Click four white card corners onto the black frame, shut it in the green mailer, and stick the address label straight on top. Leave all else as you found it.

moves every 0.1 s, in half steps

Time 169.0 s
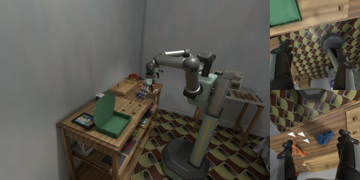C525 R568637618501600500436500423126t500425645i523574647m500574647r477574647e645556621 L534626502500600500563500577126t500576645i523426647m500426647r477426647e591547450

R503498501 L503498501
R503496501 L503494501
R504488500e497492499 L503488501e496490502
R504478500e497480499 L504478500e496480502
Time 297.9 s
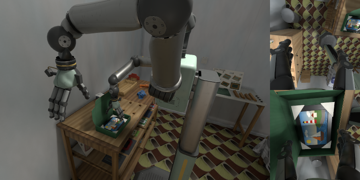C525 R467669475500600500592500460126t500424645i523574646m500574646r477574647e506565528 L446570356499600503536497593126t500576645i523426647m500426647r477426647e515491321

L503522480512488501500
L503530480513486500500
L504540482516484500500
L505548484518482499500
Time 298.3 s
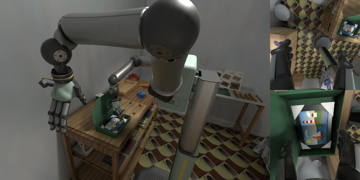C525 R467669475500600500592500460126t500424645i523574646m500574646r477574647e506565528 L446578351499599515525486596126t500576645i523426647m500426647r477426647e517500312

L506556490519482497500
L504564500520482496500
L502572512524484494500e487582455
L503576526523486492500e480590459
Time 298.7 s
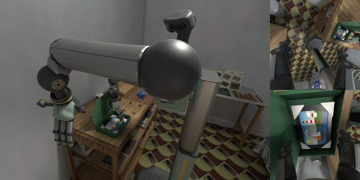C525 R467669475500600500592500460126t500424645i523574646m500574646r477574647e506565528 L446593352500595531512469594126t500576645i523426647m500426647r477426647e517515301

L505580543522486490500e472596465
L505582561522490490500e463600474
L506580579523494488500e453602484
L508576596520498487500e440600498
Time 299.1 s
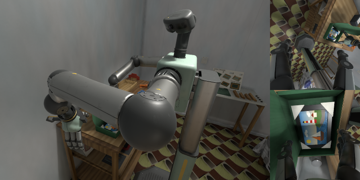C525 R467669475500600500592500460126t500424645i523574646m500574646r477574647e507565528 L446611366506588547502453588126t500576645i523426647m500426647r477426647e509536296

L513570609517500486500e434596508
L517562620514504488500e426586524
L522554626510508490500e419578535
L528544628507512492500e417568544
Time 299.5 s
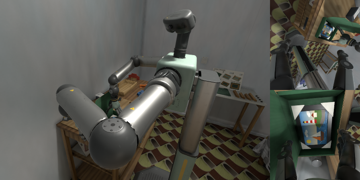C525 R467669475500600500592500460126t500424645i523574646m500574646r477574647e507565528 L450624392516582555501445583126t500576645i523426647m500426647r477426647e494555300

L535536629503514494500e412548556
L538528622498516496500e413532567
L541524610495516498500e414516573
L544524599491518500500e418502580
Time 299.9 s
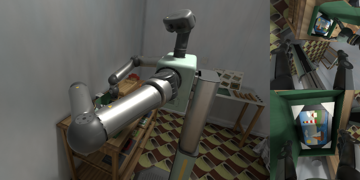C525 R467670475500600500592500460126t500424645i523574646m500574646r477574647e506565528 L458631418525583551509446584126t500576645i523426647m500426647r477426647e475563314

L542520586488518504500e423490585
L540518570486516508500e433478582
Re498500496 L535518556485514510500e441468580
L528516539484514513500e452462576
